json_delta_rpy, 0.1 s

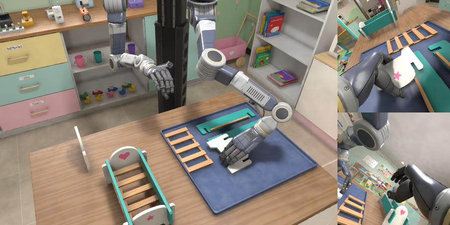R 437 198 994, 65 58 -49, 30 40 87, 34, tips 15 22 124, 21 71 125, 4 71 125, -12 72 121, -27 74 110. L 460 482 803, -11 -22 -97, -79 61 -5, 96, tips 15 15 122, 21 -107 124, 4 -109 124, -13 -109 121, -28 -107 100. Base. Camera 1225 517 1609, -71 -29 -64, -37 93 -1

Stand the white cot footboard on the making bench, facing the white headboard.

{"left": {"position": {"x": -1.0, "y": -1.2, "z": -0.3}, "rotation": {"roll": 0.5, "pitch": 0.0, "yaw": 0.0}}}
